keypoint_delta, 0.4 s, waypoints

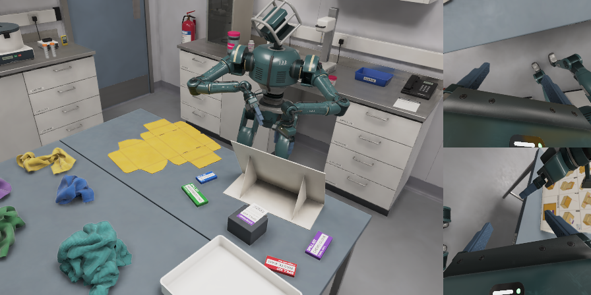R 250 852 1667, 43 66 -62, -13 -63 -76, 110. L 351 914 1515, -1 100 0, -44 0 90, 110. Base. Camera 1028, 2 53 85, 100 -4 0

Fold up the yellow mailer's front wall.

R529519535448521583418603542 L500500500
